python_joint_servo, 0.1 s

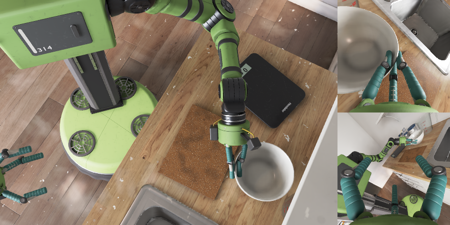R joints 26 32 -4 110 -61 81 -42, 420 -92 246, -6 100 -7, 99 5 -13, 102. L joints -7 51 8 117 -132 50 53, 530 361 63, 81 -16 -56, 27 -76 60, 12. Torso joints 773. Camera 646 141 996, -34 9 -94, 27 96 0
right.servo_j([0.454, 0.566, -0.077, 1.912, -1.066, 1.416, -0.736])
right.gripper.move(0.102)
left.servo_j([-0.124, 0.891, 0.143, 2.039, -2.297, 0.872, 0.926])
left.gripper.move(0.012)
torso.move(0.773)

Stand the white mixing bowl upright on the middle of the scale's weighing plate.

right.servo_j([0.451, 0.567, -0.075, 1.915, -1.065, 1.416, -0.736])
left.servo_j([-0.174, 0.917, 0.240, 2.145, -2.295, 0.953, 0.991])
left.gripper.move(0.000)
